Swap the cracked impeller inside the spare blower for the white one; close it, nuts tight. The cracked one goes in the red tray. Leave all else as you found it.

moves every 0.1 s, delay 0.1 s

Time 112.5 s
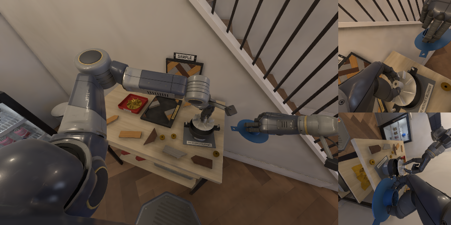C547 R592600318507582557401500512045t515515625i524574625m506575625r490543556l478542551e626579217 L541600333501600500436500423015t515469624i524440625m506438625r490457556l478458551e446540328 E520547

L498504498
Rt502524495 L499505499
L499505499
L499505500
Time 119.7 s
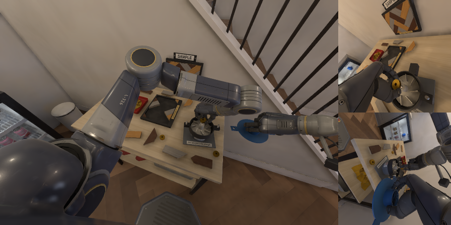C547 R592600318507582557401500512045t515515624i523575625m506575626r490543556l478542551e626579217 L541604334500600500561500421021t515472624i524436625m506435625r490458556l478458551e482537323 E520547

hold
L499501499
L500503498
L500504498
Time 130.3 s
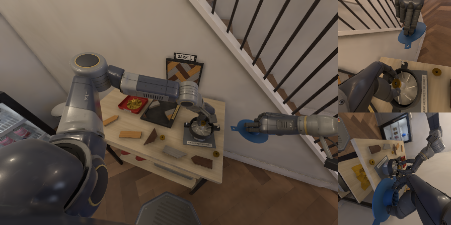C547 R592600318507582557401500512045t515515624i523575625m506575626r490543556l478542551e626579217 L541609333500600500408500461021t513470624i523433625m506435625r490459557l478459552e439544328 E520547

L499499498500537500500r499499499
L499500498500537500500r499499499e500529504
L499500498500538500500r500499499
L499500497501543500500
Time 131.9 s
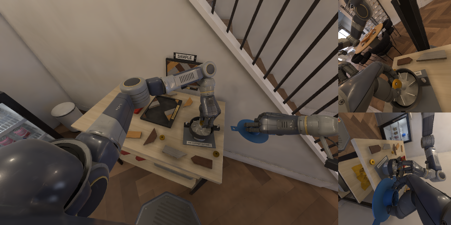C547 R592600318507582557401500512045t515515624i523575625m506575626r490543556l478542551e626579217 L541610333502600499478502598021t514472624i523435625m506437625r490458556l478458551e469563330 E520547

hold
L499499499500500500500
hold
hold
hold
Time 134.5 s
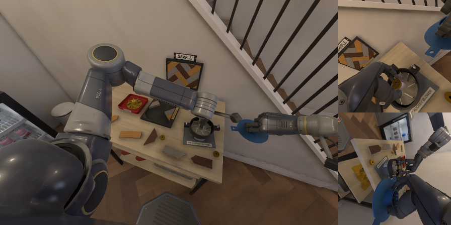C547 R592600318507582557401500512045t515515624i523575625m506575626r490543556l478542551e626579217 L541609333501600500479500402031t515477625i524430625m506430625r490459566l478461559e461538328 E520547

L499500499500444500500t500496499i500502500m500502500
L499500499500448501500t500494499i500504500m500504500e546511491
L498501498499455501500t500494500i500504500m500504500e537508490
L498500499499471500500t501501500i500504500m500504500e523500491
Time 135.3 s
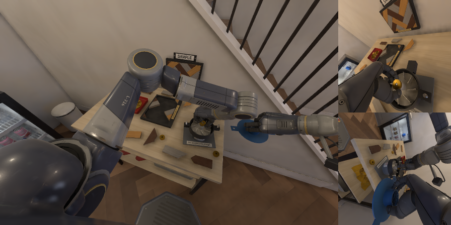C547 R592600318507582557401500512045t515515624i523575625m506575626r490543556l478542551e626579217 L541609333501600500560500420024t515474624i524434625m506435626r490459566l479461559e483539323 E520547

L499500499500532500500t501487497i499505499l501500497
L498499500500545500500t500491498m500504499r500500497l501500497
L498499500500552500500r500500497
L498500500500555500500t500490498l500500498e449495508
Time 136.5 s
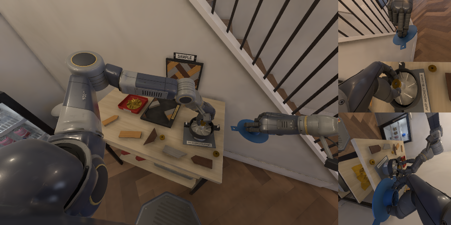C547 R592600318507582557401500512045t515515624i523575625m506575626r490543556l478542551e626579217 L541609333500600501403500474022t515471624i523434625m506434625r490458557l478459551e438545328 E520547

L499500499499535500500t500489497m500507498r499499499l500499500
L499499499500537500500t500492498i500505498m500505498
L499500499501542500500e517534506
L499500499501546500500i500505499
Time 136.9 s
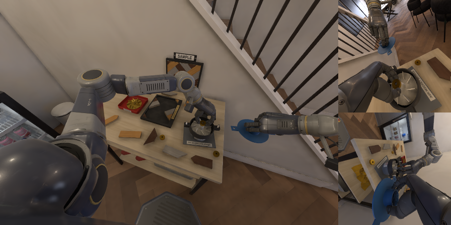C547 R592600318507582557401500512045t515515624i523575625m506575626r490543556l478542551e626579217 L541609333500600500402500522022t515472624i524434625m506434625r490457556l478458551e438555329 E520547

L499500498500550500500i499504499e539515504
L498500498500554500500
L498499498501552500500
L498499498501547500500t501490498i500504499e551497496
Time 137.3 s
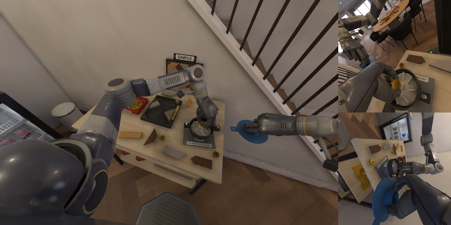C547 R592601318507582557401500512045t515515624i523575625m506575626r490543556l478542551e626580216 L541611333501600500452500588022t514472624i523435625m506435625r489457556l478458551e460565331 E520547

L498499498500531500500t500495499i500502500m500502500
L498499499500511501500t500499500i500499500m500499500
L498499499501489501500t500501500i500497500m500497500
L498500499501470501500t500501500i500496500m500496500e468501504
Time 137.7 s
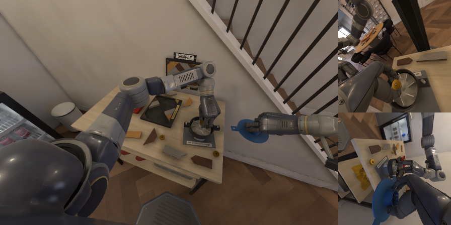C547 R592600318507582557401500512045t515515624i523575625m506575626r490543556l478542551e626579217 L541609333500600500470500595025t514475625i523434625m506434625r489457556l478458551e466563331 E520547

L498500500501456500500i500498500
L498500500501448500500i500499500e448499501
L498499500500447499500t500501499r500501502l500501501e452492498
L499499500500449499500t500501500e458477495
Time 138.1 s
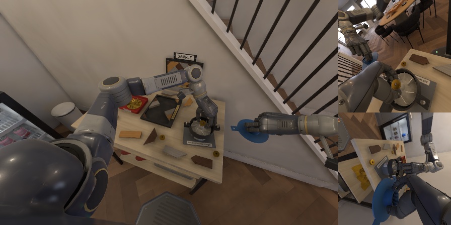C547 R592600318507582557401500512045t515515624i523575625m506575626r490543556l478542551e626579217 L541610333499600500415500552029t514475624i524432625m506431625r490458557l478458551e446561331 E520547

L499499500501453499500t501501500i500499500l501502503e472465494
L499499499500460499500r500500502l501502503
L499499499500464499500r501502503l501502503e494458492
L499500499500465500500m500499500r500501506l501502503
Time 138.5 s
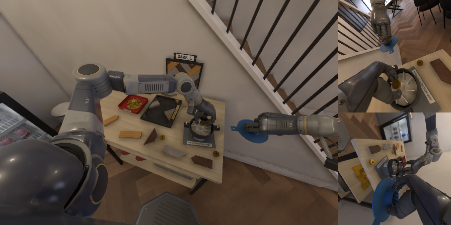C547 R592600318507582557401500512045t515515624i523575625m506575626r490543556l478542551e626579217 L541610333500600500400500492030t515476624i524431625m506431625r490459560l478461555e438545328 E520547

L499500499500466500500i500499500l500500502e511465493
L499499499500467500500l501500502e512486498
L499499499499467500500r500500502e512505504
L499499500500462499500l501500502e519513507
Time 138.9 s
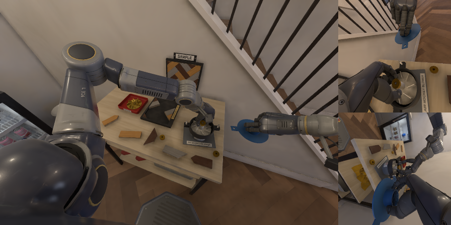C547 R592600318507582557401500512045t515515624i523575625m506575626r490543556l478542551e626579217 L540610333499600500413500451031t515476624i524430625m506430625r490460564l479462557e441536326 E520547

L499500500500455499500l500500501
L500499500500450499500e546496501
L500499499500447500500l500499501
L500499499500445501500e556500495
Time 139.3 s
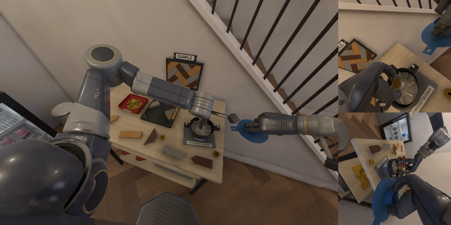C547 R592600318507582557401500512045t515515624i523575625m506575626r490543556l478542551e626579217 L541610333501600500464500407031t515476624i524430625m506430625r490460566l479462559e454538328 E520547

L499500499500444501500
L499499499500446501500t500495500i500503500m500504500e549511491
L498500499500452501500e540510490
L498500499500466500500i500503500m500504500e527503491
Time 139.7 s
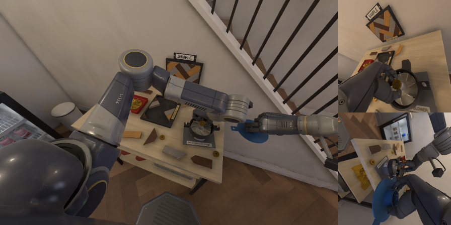C547 R592600318507582557401500512045t515515624i523575625m506575626r490543556l478542551e626579217 L541609333501600500542500409027t515474624i524432625m506432625r490460566l479461559e476540326 E520547

L498500499500484500500t500501500i500503500m500504500
Lm500504500
Li500499500m500505500
Lt501496499i500499500m500500499
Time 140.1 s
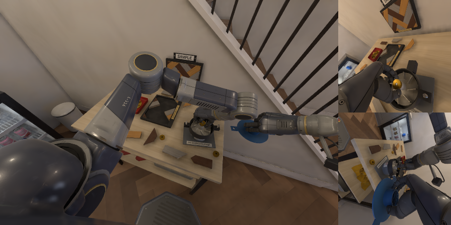C547 R592600318507582557401500512045t515515624i523575625m506575626r490543556l478542551e626579217 L540610333500600500561500421024t514475625i524434625m506437625r490460566l479461559e483541324 E520547

L500499499500510500500t501490498i500502500m500501499r500500498l500500498
L500499499500527500500t501491498r500500497
L499499500500542500500m500503499r500500497l501500497e468487507
L498500500500551499500t501493499i499504499m500504499r500500497
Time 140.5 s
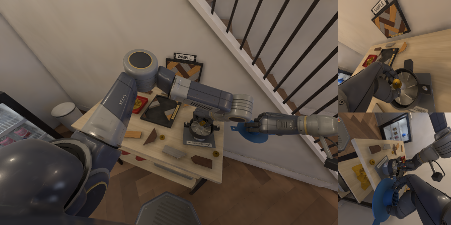C547 R592600318507582557401500512045t515515624i523575625m506575626r490543556l478542551e626579217 L541610333500600500529500404022t515472624i524433625m506435625r490460563l479461557e475538325 E520547

L499500500500554500500t501491498m500505498r500500497l501499498e450491508
L499499499500555500500i499505499r500500497l501499498
L499500499500553500500t500489497m500505498r500500497l500500498e448500503
L499500498500548500500t500488497i499506498l500500498
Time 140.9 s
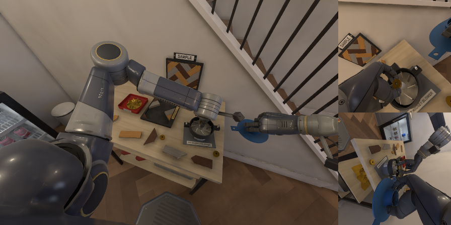C547 R592600318507582557401500512045t515515624i523575625m506575626r490543556l478542551e626579217 L541610333500600500450500413022t515472624i523434625m506436625r490460560l479460554e453536327 E520547

L499500498500543500500t500487497m500506498r500499497l500500498e464504499
L499500498499540500500i499507498l500499498e473505498
L499500498499537499500
L499499498499535499500t500489497r500499499l500499499
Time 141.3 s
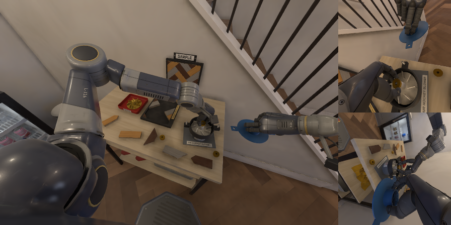C547 R592600318507582557401500512045t515515624i523575625m506575626r490543556l478542551e626579217 L540610333499600501413500451021t515471624i523433625m506436625r490459557l478459552e443537327 E520547

L499500498499535500500e488529505
L499500498500535500500
L499500498500536500500r499498499e503535506
L499500498499540500500
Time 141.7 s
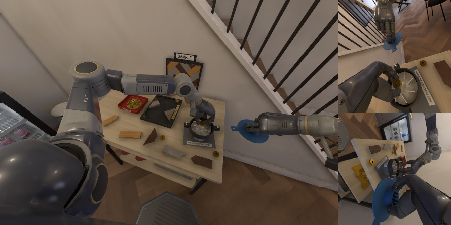C547 R592600318507582557401500512045t515515624i523575625m506575626r490543556l478542551e626579217 L541610333500600501400500501021t514471624i523433625m506435625r490458556l478459551e437549328 E520547

L499500498500545500500e525531507
L499500498500549500500
L498500498500552501500e548511504
L498500498500553501500
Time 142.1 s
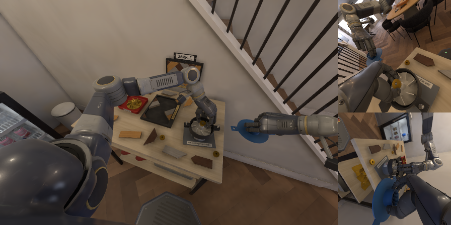C547 R592600318507582557401500512045t515515624i523575625m506575626r490543556l478542551e626579217 L541610333500600500423500564021t514471624i523434625m506436625r490457556l478459551e447562331 E520547

L498499498501550500500e554497497
L498499498501538500500t501493498i500504499m500504498
L497499498501519500500t500498500i500501500m500501500
L497499498501498501500t500500499i500498500m500498500
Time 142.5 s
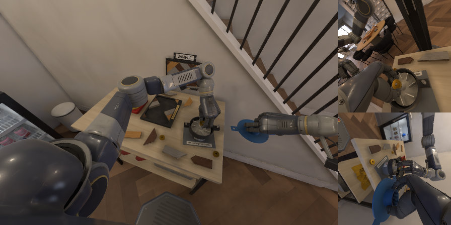C547 R592600318507582557401500512045t515515624i523575625m506575626r490543556l478542551e626579217 L541610333501600500477501597022t513473624i523435625m506436625r490457556l478459551e468562330 E520547

L497500499501477501500t500501499i500496500m500496500
L497500500501461500500t501501500i500496500m500495500e460502505
L498499500500450500500i500499500m500497500
L498499500500446500500e450493499
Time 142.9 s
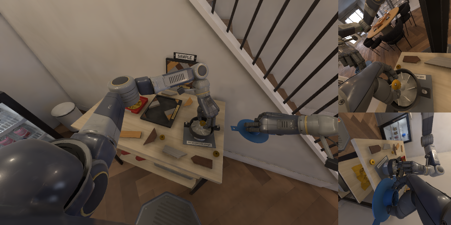C547 R592599318507582557401500512045t515515624i523575625m506575626r490543556l478542551e626579217 L541609332500600500433500574029t513475624i523431625m506432625r490457556l478459551e453562331 E520547

L499499500500447500500t501501500i500500501m500499500r500501502l500501502
L499499500501450499500i500499500l500501504e466469494
L499500499501456499500r501503503e479458493
L499499499500461499500t501500500r500502506l500500503
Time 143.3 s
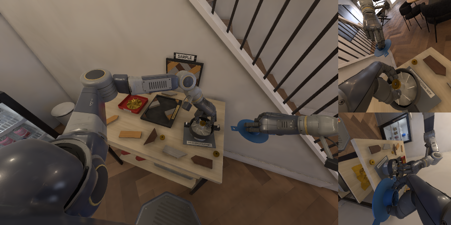C547 R592600318507582557401500512045t515515624i523575625m506575626r490543556l478542551e626579217 L541610333499600500402499517030t514476624i523431625m506431625r490458558l478460554e440556330 E520547

L499499499500464499500r500500504
L499499499500466499500r500500503l501500502e508464492
L499500499500468500500r500500502e511483497
L499500499500468500500r500500502l500500502e511502503
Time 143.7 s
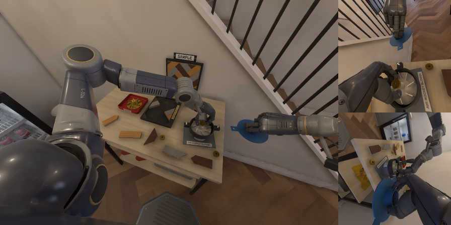C547 R592600318507582557401500512045t515515624i523575625m506575626r490543556l478542551e626579217 L540610333500600500408500460030t514476624i523431625m506431625r490460563l478460557e441536326 E520547

L500499499500465500500r500500502e517507505
L499499500500459499500r500500502
L500499500500454499500l501501501
L500499500500449500500e549494499
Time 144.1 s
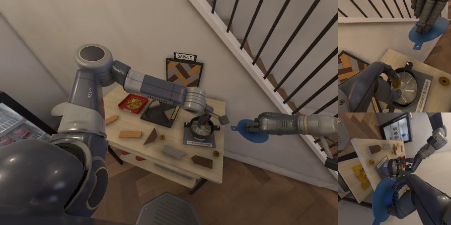C547 R592600318507582557401500512045t515515624i523575625m506575626r490543556l478542551e626579217 L541610333500600500446500416030t514476624i523430625m506430625r490460566l478460559e452537328 E520547

L500499499500446500500
L499499499500445500500e556503493
L499500499500445500500t501496500i500503500m500504500
L499500499500449500500t501495500i500504500e543511491
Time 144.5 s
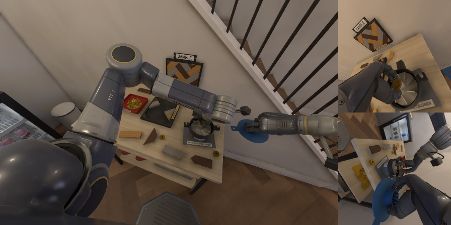C547 R592600318507582557401500512045t515515624i523575625m506575626r490543556l478542551e626579217 L541610333501600501525500403029t515475624i523431625m506431625r490460566l479461559e474538326 E520547

L498501499499458501500m500505500
L498500499499475501500t500501500i500504500m500505500
Li500504500m500502500
Lt501494499i500501500m500502499
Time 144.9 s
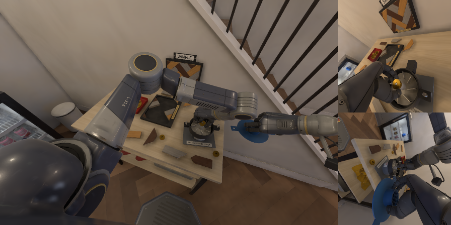C547 R592600318507582557401500512045t515515624i523575625m506575626r490543556l478542551e626579217 L540610333500600500561500421025t514475625i524435625m506435626r490460566l479461559e482542324 E520547

L499500498500503499500t502487497i500501499m500503498r500500497l500500498
L499499499500518500500i499502499
L499499500500535500500i499504499m500505498r500500497l501500497e475488506
L498499500500547499500t500490498i499505499r500500497
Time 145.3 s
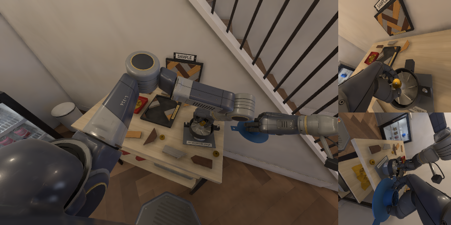C547 R592600318507582557401500512045t515515624i523575625m506575626r490543556l478542551e626579217 L540610333500600500538500407023t516472624i523434625m506435625r490460563l479460557e477539325 E520547

L498499500500553499500l501499498e454489508
L499500500500555500500t499490498r500500497l500500498
L499500499501554500500t499489497i500506498m500506498l500500498e448498504
L499499499500550500500t499487496r500499497l500500498
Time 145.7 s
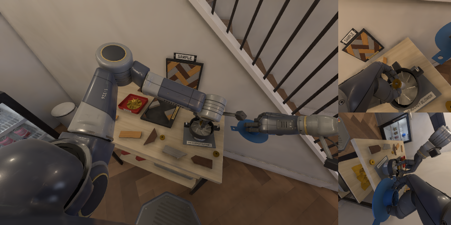C547 R592600318507582557401500512045t515515624i523575625m506575626r490543556l478542551e626579217 L541610333500600500459500409022t515472624i524434625m506435625r490460560l479460554e456536328 E520547

L499500499500546500500t500486496i499507498m500507497l500499498e459503499
L499500499499542499500r500499498l500499498e466504498
L499499498500538499500
L499499498500535499500r499499499l500499499
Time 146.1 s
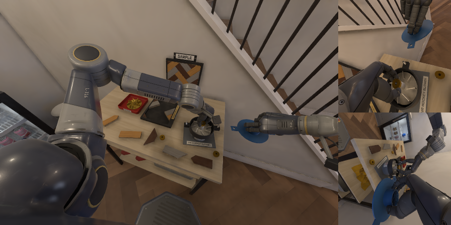C547 R592600318507582557401500512045t515515624i523575625m506575626r490543556l478542551e626579217 L541610333500600500416500446022t515472624i524434625m507435625r490459557l478459552e444537327 E520547

L499499498499535500500
L499500498499535500500e494530505
L499500498500536500500t500487497r500499499
L499499498500537500500e509535506
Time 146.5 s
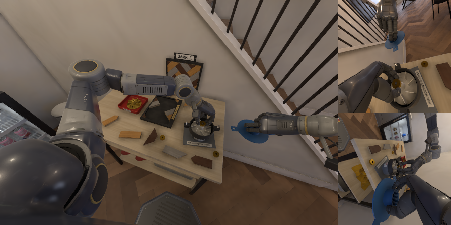C547 R592600318507582557401500512045t515515624i523575625m506575626r490543556l478542551e626579217 L541610333500600500400500501022t515471624i524434625m507434625r490458556l478458551e437551329 E520547

L499500498500542500500
Re500501502 L499500498500547500500e530526505
L499500498500551500500t501489497i499506499m499507498
L499499498501554500500t502487497m499508498e550506502
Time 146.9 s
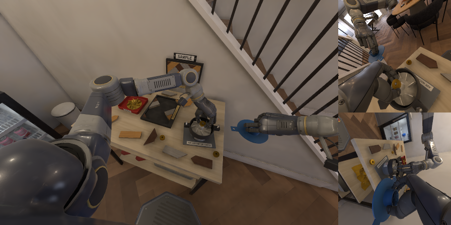C547 R592600318507582557401500512045t515515624i523575625m506575626r490543556l478542551e626580217 L541610333500600500423500564022t514472624i524435625m506435625r490458556l478458551e449563331 E520547

L498500498500552500500
L498500498500546500500t502486496
L498499498500530500500
L498499499501512501500
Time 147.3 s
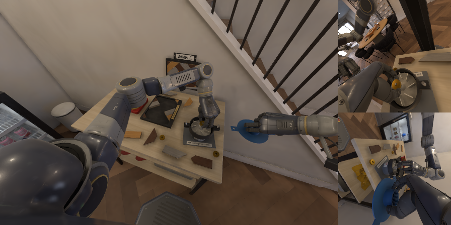C547 R592600318507582557401500512045t515515624i523575625m506575626r490543556l478542551e626580217 L541610333501600499477501597022t515473624i523436625m506436625r490458556l478458551e468563330 E520547

hold
hold
L498499499501498500500t501487497i500504499m500505498
L498499499501495500500t500494499i500501499m500502499e495498501
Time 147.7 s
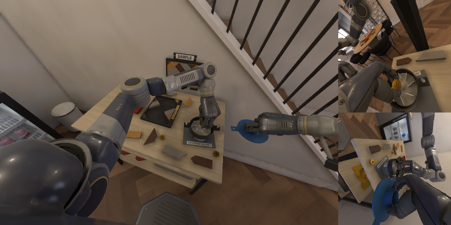C547 R592600318507582557401500512045t515515624i523575625m506575626r490543556l478542551e626580217 L541610333501600499478501598022t515473624i523436625m506436625r490458556l478458551e469563330 E520547

L498499500501486500500t500501500i500499500m500499500
L498500500501474501500t500502500i500498500m500498500e474499504
L498500500501460500500t501503500i500497500m500497500
L498499500500450500500t501503500i500497500m500497500e448500501
